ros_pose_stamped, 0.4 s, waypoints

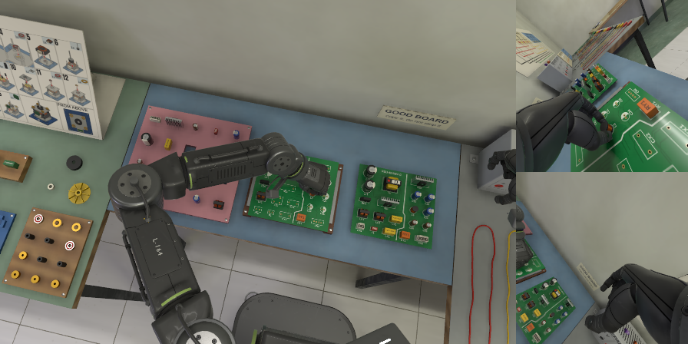R 438 -200 356, 0 0 -100, 97 26 0, 29, tips 13 10 104, 12 68 105, 6 37 63, -8 34 56, -18 32 50. L 454 74 36, 0 -4 -100, 0 100 -4, 2, tips 12 -30 104, 14 -50 105, 6 -38 53, -9 -36 47, -18 -35 43. Base. Camera 152 145 1009, 31 7 -95, 22 -98 0
right_pose: {position: {x: 0.4383, y: -0.2000, z: 0.3564}, orientation: {x: 0.610, y: 0.793, z: 0.000, w: 0.001}}
right_gripper: {position: 0.0295}
right_thumb: {thumb_x: 0.0125, thumb_y: 0.0102, thumb_z: 0.1043}
right_index: {index_x: 0.0121, index_y: 0.0680, index_z: 0.1051}
right_middle: {middle_x: 0.0055, middle_y: 0.0366, middle_z: 0.0626}
right_ring: {ring_x: -0.0081, ring_y: 0.0336, ring_z: 0.0556}
right_little: {little_x: -0.0178, little_y: 0.0325, little_z: 0.0501}
left_pose: {position: {x: 0.4543, y: 0.0738, z: 0.0364}, orientation: {x: -0.002, y: 1.000, z: -0.019, w: 0.002}}
left_gripper: {position: 0.0017}
left_thumb: {thumb_x: 0.0121, thumb_y: -0.0300, thumb_z: 0.1038}
left_index: {index_x: 0.0142, index_y: -0.0503, index_z: 0.1048}
left_middle: {middle_x: 0.0059, middle_y: -0.0382, middle_z: 0.0532}
left_ring: {ring_x: -0.0085, ring_y: -0.0361, ring_z: 0.0469}
left_little: {little_x: -0.0184, little_y: -0.0351, little_z: 0.0428}
base: {forward: 0.0000, left: 0.0000, turn_left: 0.000}

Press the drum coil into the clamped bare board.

right_pose: {position: {x: 0.4397, y: -0.2000, z: 0.3561}, orientation: {x: 0.610, y: 0.793, z: 0.000, w: 0.001}}
right_thumb: {thumb_x: 0.0125, thumb_y: 0.0103, thumb_z: 0.1043}
right_index: {index_x: 0.0121, index_y: 0.0684, index_z: 0.1051}
right_middle: {middle_x: 0.0055, middle_y: 0.0366, middle_z: 0.0623}
right_ring: {ring_x: -0.0082, ring_y: 0.0340, ring_z: 0.0551}
right_little: {little_x: -0.0176, little_y: 0.0325, little_z: 0.0503}
left_pose: {position: {x: 0.4545, y: 0.0753, z: 0.0518}, orientation: {x: -0.001, y: 1.000, z: -0.014, w: -0.001}}
left_gripper: {position: 0.0039}
left_thumb: {thumb_x: 0.0120, thumb_y: -0.0289, thumb_z: 0.1038}
left_index: {index_x: 0.0141, index_y: -0.0525, index_z: 0.1049}
left_middle: {middle_x: 0.0058, middle_y: -0.0382, middle_z: 0.0534}
left_ring: {ring_x: -0.0087, ring_y: -0.0359, ring_z: 0.0468}
left_little: {little_x: -0.0181, little_y: -0.0351, little_z: 0.0427}
